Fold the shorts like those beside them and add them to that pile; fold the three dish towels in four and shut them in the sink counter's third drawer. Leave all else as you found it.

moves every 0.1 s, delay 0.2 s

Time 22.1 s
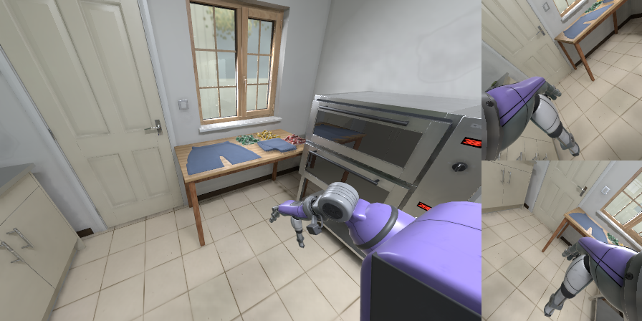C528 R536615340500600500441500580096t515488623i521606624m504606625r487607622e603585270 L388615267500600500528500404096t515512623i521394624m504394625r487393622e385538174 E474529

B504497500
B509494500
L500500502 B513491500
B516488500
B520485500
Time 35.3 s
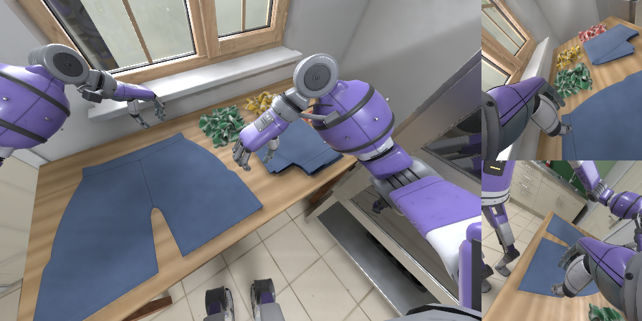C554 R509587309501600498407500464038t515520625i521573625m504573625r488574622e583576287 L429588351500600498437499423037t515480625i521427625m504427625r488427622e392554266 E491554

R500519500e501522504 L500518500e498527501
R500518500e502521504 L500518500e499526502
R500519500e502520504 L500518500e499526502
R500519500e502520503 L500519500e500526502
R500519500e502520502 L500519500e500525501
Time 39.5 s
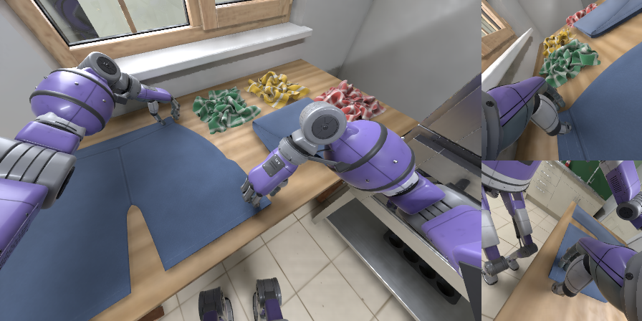C554 R514601292500600500412500452035t515522625i521572625m504572625r488572622e593579273 L433601368500600500424500435034t515478625i521428625m504428625r488427622e416556282 E491554

hold
R500502500 L500502500t500500499
R500503500 L500503500
L500503500
hold
hold
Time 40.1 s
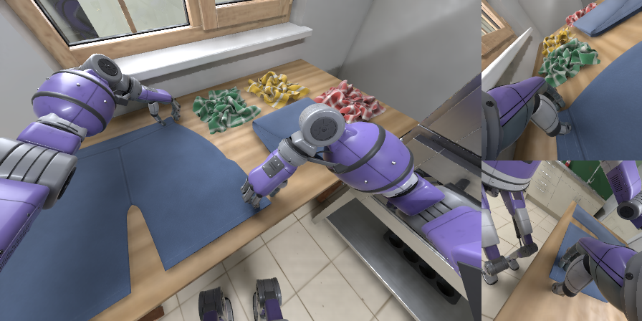C554 R514602292500600500412500452035t515522625i521571625m504571625r488572622e593579272 L433602369500600500424500435035t515478624i521428625m504428625r488427622e416556282 E491554

Rt500502500i500498500m500498500r500498500 Lt500499500i500502500m500502500r500503500
Rt500505499m500499500r500494500 Lt500498500m500501500r500506500
Rt500502500r500498500 Lt501490499i500507499m500503500
R500502500t500505499i500497500m500499500r500496500 Lt500501501i500501500m500500501r499500500
Rt500510498i500494499m500497500 Lt501493499i500504499m500502499r500503500
Rt500501500i500499500m500500501r500499500 Lt501488498i500507499m500505499r500504500
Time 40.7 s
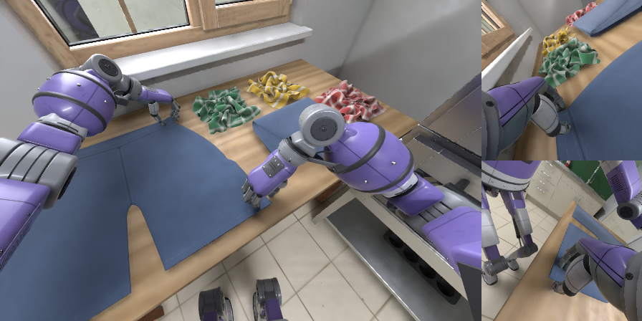C554 R514602292500600500412500452029t516527624i521570625m504570625r488567622e593579272 L433602369500600500424500435029t515475624i521433625m504430626r487432622e416556283 E491554

Ri500498500m500499500r500501500 L499502500t501486497i500508498r500505500
R500501500t500498501r500497500 Lt501484496i500509498m500505499r500503500
Rt500505499i500496499m500499499r500497500 Lt501491498i500505499m500504500r500504500
Rt499500500i500499500m500500501r500499500 Lt500499500i500502500r500504500
Rt500504499i500497499m500499500r500498500 Lt499504502r500504500
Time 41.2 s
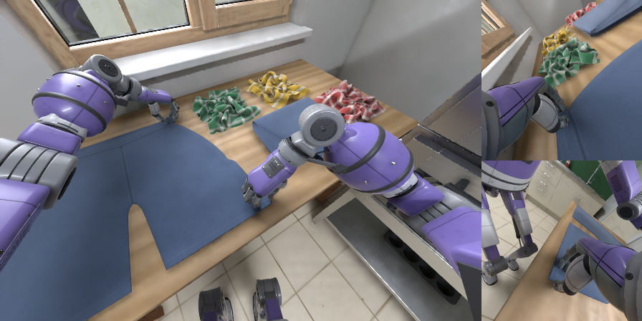C554 R514602292500600500412500452022t515530624i521567625m504568624r488564622e593579272 L432602368500600500424500435005t516460621i521442623m504437624r488438622e416556282 E491554

R499501500t500498501i500498501m500497501r500501500 L499500500t499505502i500499501r500503500
Rt501506499i500497500m500499500r500499500 Lt499505502r500503500
Rt501514496i500492498m500497499r500499500 Lt499505501i500499501
R500502500t501518494i500490497m500496498r500497500 Lr500502500
Rt501515495i500490497m500495499 Lt500504501r500501500
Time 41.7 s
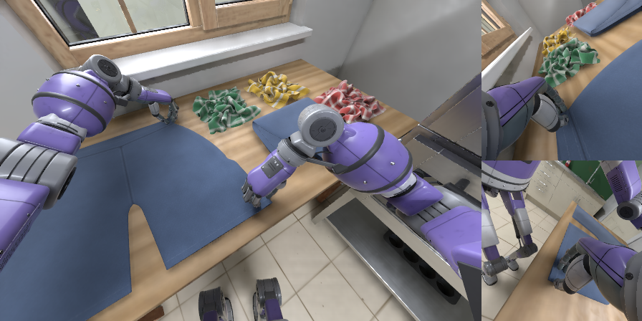C554 R514602292500600500412500452014t516536623i521564625m504566625r488564622e592579273 L432602368500600500424500435009t516463623i521441624m504438624r488443622e416556282 E491554

Rm500496499r500498500 L499501499t500504502i500498501m500500501r500497500
Rt501507497i500494498m500496499r500498500 Lt499503502m500501501r500495500
R499500500t501508497i499493498m500496499r500498500 Lt500500501i500501499m499500500r500500499
Rt501506498r500498500 L499502500t500492498i500507498m500503499r500504500
Rt501504499i499494499r500498500 Lt499503501i500499500m500501500r500499500
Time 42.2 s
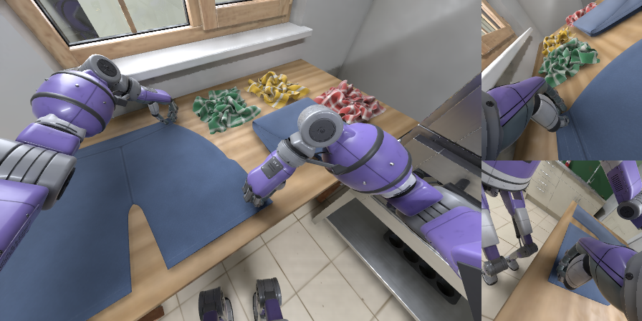C554 R513602292500600500412500452000t516548619i521557623m504559623r488560622e592579272 L432602368500600500424500435010t515465624i521440625m504439625r488440622e416556282 E491554

Rt499484505i501504502m500502502r500502500 Li500497501
R500501500t499485505i501505502 Lt499508502r500496500
Rt500489504i501504501m500503502r500499500 Lt500502501i500500501r500503500
R499501499t500503500i500501500r500496500 L499502499t500494498i500505499m500502499r500505500
Rt501512497i500496499m500499500 Lt501487496i500509497m500504498
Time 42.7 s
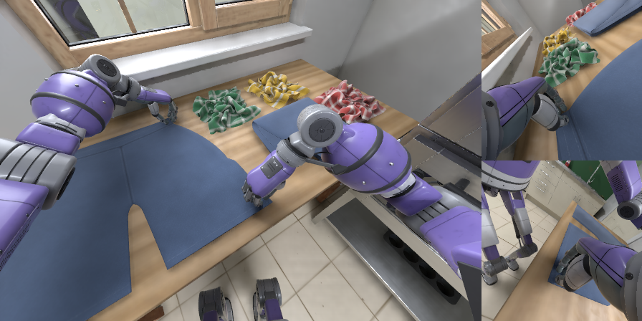C554 R513602292500600500412500452009t515536624i521558624m504560624r488560622e592579273 L432602368500600500424500435009t515464624i521439626m504440625r487441622e416556282 E491554

Rt502517494i500493498m500498499 Lt501487496i500508497m500505499r500503500
Rt502512495m500498499r500499500 Lt501492497m500503499
R500501500t502514494i499491497m500496499r500499500 Lt502487495i499509497m500505499
Rt502514494m500496499 Lt502485493i499510496m500505498r500501500
R499501500t503516492i499489495 L499501500t502482491i499512495m500506497r500501500
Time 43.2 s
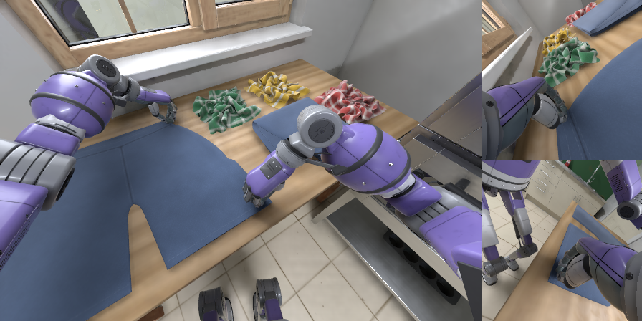C554 R513602292500600500412500452000t515547620i521556624m504557623r488557622e592579272 L432602368500600500424500435000t516456621i521444624m504443624r487445622e416556282 E491554

R499501500t503516492i499487495m500496499r500498500 Lt502484492i499512495m500505498r500502500
Rt504516492 L499501499
Rt501490504i501503501m500502502r500498500
Rt501494504i501499501m500499502r500495500 Lt504485493i500514494m501505498r500501500
Rm500498501r500495500
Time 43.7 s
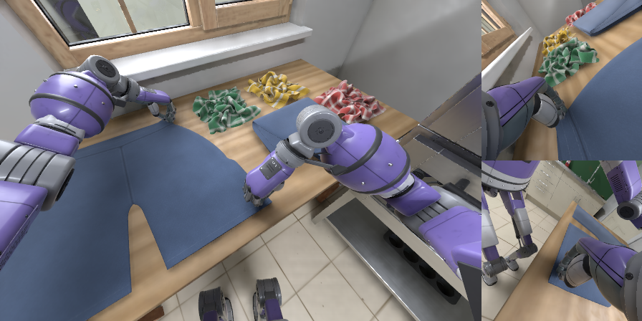C554 R513602291500600500412500452000t514546622i521556624m504555624r488554622e592580273 L431602368500600500424500435000t514450619i520445624m504447623r487447622e415557282 E491554

Rt500500502i500498501m500497501r500495500
Rt500502501i500497501m500496501r500496500 Lt500508505i499502501m500502502r500505500
Rt500503500i500496500m500496500 Lt500507505
Ri500495500m500494500 Lt500505504i499503501m500503501
Ri500494498 Lt501500502i500506500m500505500
